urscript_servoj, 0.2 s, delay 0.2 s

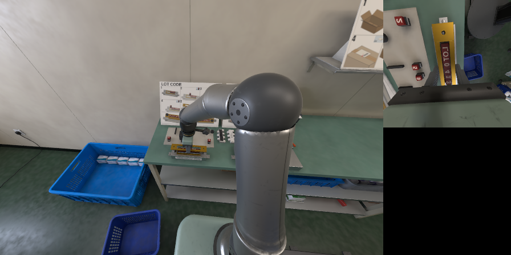R joints -20 20 10 115 -5 45 -58, 432 212 81, 0 0 -100, -100 -1 0, 40. Torso joints 457. Camera 14 158 651, 71 7 -70, 9 -100 0
servoj([-0.3495, 0.3475, 0.1715, 2.0128, -0.0817, 0.7844, -1.0134])
rq_move(163)
set_torso([0.457])

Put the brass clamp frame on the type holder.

servoj([-0.3514, 0.3668, 0.1696, 2.0201, -0.0875, 0.7581, -1.0088])
rq_move(255)
